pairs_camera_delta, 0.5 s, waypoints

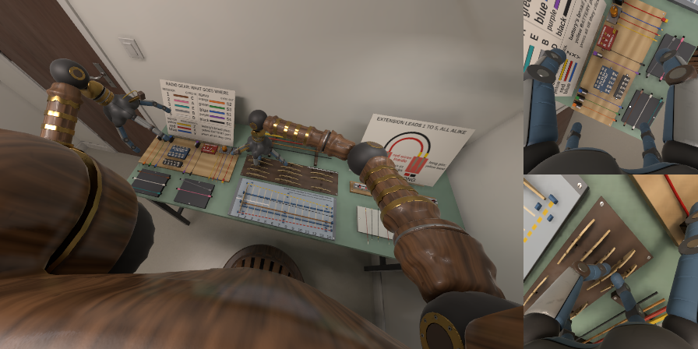R -16 -77 949, 0 50 87, 23 -84 49, 8, tips 0 -14 179, 146 0 157, 0 13 179, -146 0 158. L -487 -200 774, 31 35 88, 79 42 -45, 195, tips 0 110 179, 110 0 179, 0 -110 179, -110 0 179. Base. Camera 1635, 0 -50 -87

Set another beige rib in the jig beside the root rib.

R: position x=+0 y=+0 z=+0 grip=-8 thumb thumb_x=+0 thumb_y=+6 thumb_z=+0 index index_x=+0 index_y=+0 index_z=+0 middle middle_x=+0 middle_y=-8 middle_z=-1 ring ring_x=+0 ring_y=+0 ring_z=+0 | L: position x=+0 y=+0 z=+0 | base forward=+0 left=+0 turn_left=+0.0
